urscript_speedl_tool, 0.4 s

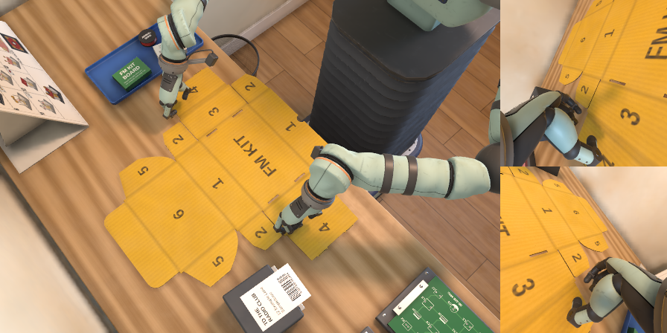R -181 951 569, 13 98 12, -53 17 -83, 18, tips 14 18 91, 14 61 92, 5 37 62. L 95 948 272, 24 97 -10, 88 -17 44, 29, tips 13 -11 91, 13 -68 92, 5 -37 62. Base. Camera 979, -1 92 40, 100 1 0

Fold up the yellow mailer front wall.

speedl(in_tool([0.187, 0.063, 0.009, -0.27, -0.12, -1.00]), a=5) # right
rq_move(234) # right
set_thumb([0.002, 0.007, 0.000]) # right
set_index([0.002, -0.015, 0.000]) # right
set_middle([0.000, 0.000, 0.000]) # right
speedl(in_tool([0.181, 0.115, -0.013, 0.31, 0.16, -0.25]), a=5) # left
rq_move(164) # left
set_thumb([0.000, 0.000, 0.000]) # left
set_index([0.000, 0.000, 0.000]) # left
set_middle([0.000, 0.000, 0.000]) # left
set_base([0.000, 0.000, 0.000])
